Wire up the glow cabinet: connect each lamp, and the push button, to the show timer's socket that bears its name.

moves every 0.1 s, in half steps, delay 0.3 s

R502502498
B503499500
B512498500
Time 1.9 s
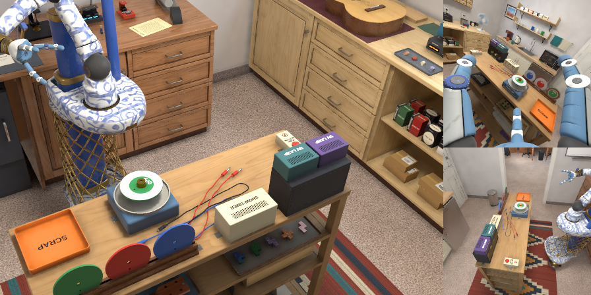C540 R352737647592507460460511409142t500418647i571541647m429541647e346710731

B524496500
B534494500
B542492500
B547491500
B549490500
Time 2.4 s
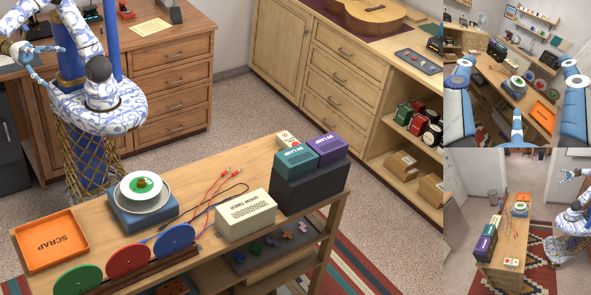C540 R356737642592507460460511409142t500418647i571541647m429541647e349710727

B546491499
B541492499
B532494500
B523496500
B511498500
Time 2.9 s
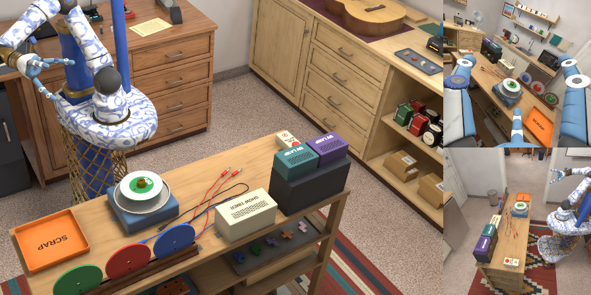C540 R369737621592507460460511409142t500418647i571541647m429541647e361710706

hold
hold
hold
hold
hold
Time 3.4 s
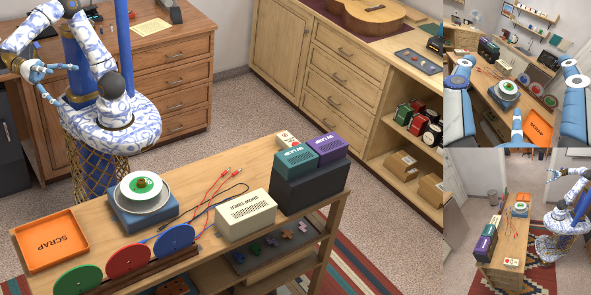C540 R373737614592507460460511409142t500418647i571541647m429541647e366710697

hold
R504502498
R508502494498498508500
R518500486494494520500
R532498477487486536500
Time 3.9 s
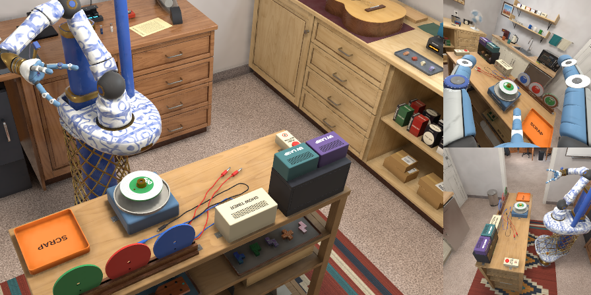C540 R373737614592507460460511409142t500418647i571541647m429541647e366710697

R549496469481478552500e534480481
R561498459475470566500e549472469
R573502449471460576500e559470459
R583506439467448583500e567472449
R593510430467436585500e575476441
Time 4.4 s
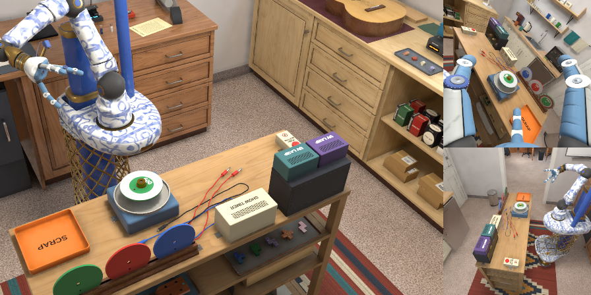C540 R382737609589536471475486404142t500418647i571541647m429541647e375705690

R601516422467424585500e579482433
R611524416467412583500e581490431
R621534410471400578500
R631542410475394570500
R643552412481390562500e571518435
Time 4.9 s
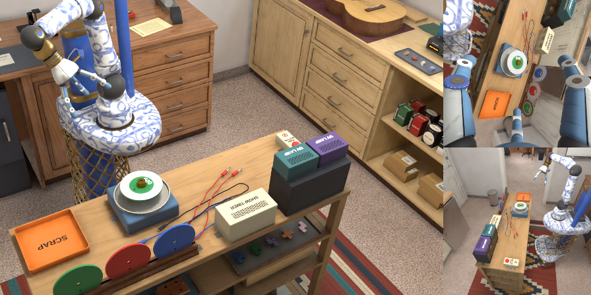C540 R403741594554584494545465418142t500418647i571541647m429541647e393699673

R647560422485390550500e559522441
R643564430491396538500e553526449
R641566442494400530500e549528455
R633566454498410524500e539528465
R617562466500422516500e528522474
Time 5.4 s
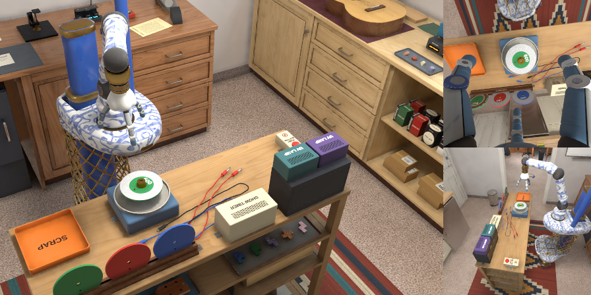C540 R439756571497600503599503510142t500418647i571541647m429541647e422706643

R598552474500438508500e518514486
R580542481500450504500e510506496
R558530487500464502500e500496506
R536518493500480500500
R516508494500492500500
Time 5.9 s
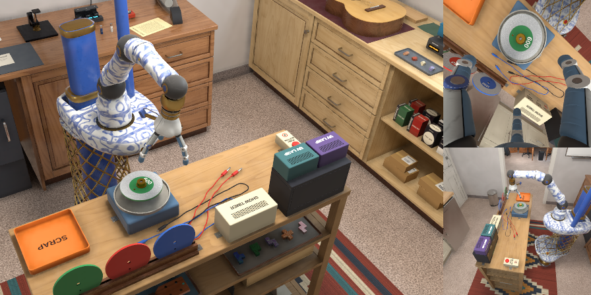C540 R466771563483598495571516569142t500418647i571541647m429541647e435718630

hold
hold
hold
hold
R506502492
hold
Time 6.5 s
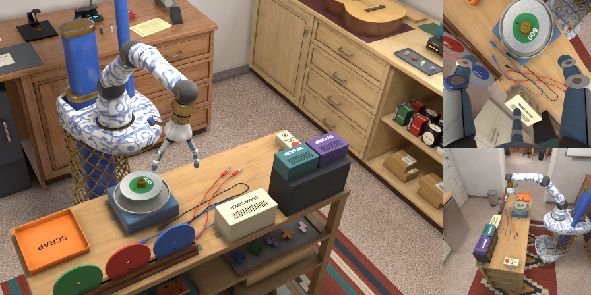C540 R470774562483598494563516576142t500418647i571541647m429541647e436720628

hold
hold
R506506494t500502500i498499500m502499500
R508512488t500508500i493496500m507496500
R518528480t500512500i490494500m510494500
R527542468t500511500i491495500m509495500
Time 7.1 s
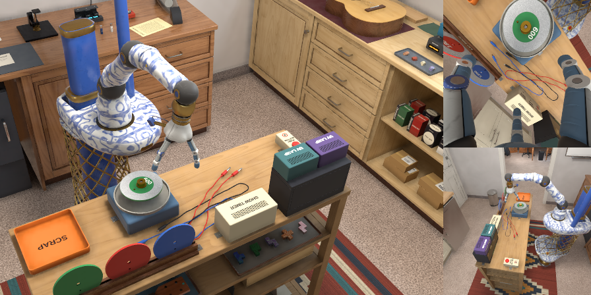C540 R471774562483598494564516576142t500419647i570541647m430541647e437721628

R537556457t500508500i491495500m509495500
R543566449t500506500i491495500m509495500
R543578449t500505500i491495500m509495500
R539586451t500506500i491495500m509495500
R531594456t500507500i491495500m509495500
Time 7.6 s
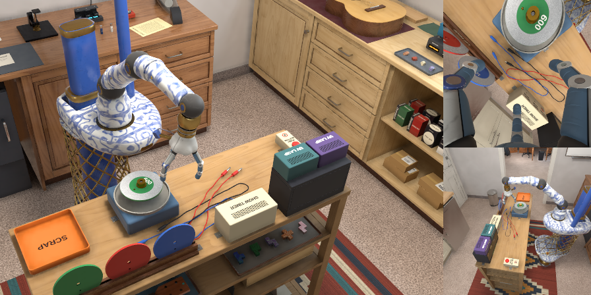C540 R477786554483598494564516576113t500434647i555532647m445532647e443731620

R523602460t500508500i491494500m509494500
R515602468t500508500i490494500m510494500
R510598474t500508500i490494500m510494500
R506590480t500508500i489494500m511494500
R504580482t500508500i489494500m511494500
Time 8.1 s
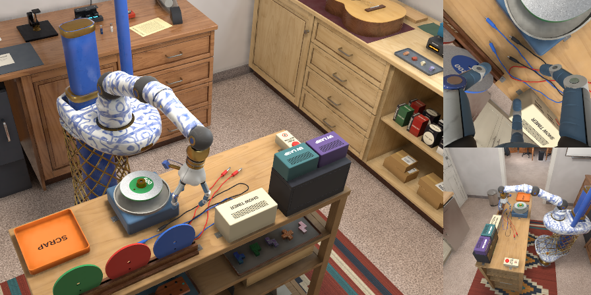C540 R483808546483598494564516575087t500444647i543525647m457525647e448746613

R502564486t500511500i489494500m511494500
R502550488t500512499i489493499m512493499
R504532490t500513499i488493499m512493499
R504518490t500513500i490495500m507496500
R506508492t500512500i496498500m504498500
